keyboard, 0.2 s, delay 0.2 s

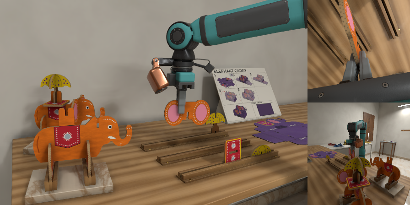R 89 179 781, 0 100 0, 18 0 -98, 5. Camera 348, 0 20 98, 100 -2 0

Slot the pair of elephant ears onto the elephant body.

> a21 r17 s11 e8 x5
